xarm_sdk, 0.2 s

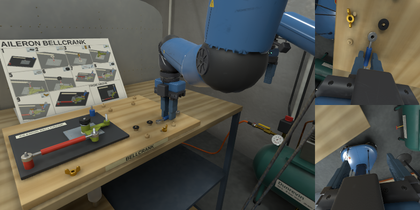R 418 -195 132, 0 0 -100, 0 -100 0, 94. L 439 162 34, 0 0 -100, 88 47 0, 21. Camera -108 415 308, 87 -33 -37, -35 -94 2
right.set_servo_cartesian([417.5, -195.1, 131.5, -180.0, 0.0, -0.1])
right.set_gripper_position(850)
left.set_servo_cartesian([439.2, 162.3, 34.4, -179.7, 0.1, 118.0])
left.set_gripper_position(193)

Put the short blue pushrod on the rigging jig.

right.set_servo_cartesian([417.4, -195.1, 131.6, -180.0, 0.0, -0.1])
left.set_servo_cartesian([439.7, 162.4, 31.6, -179.9, 0.2, 118.0])
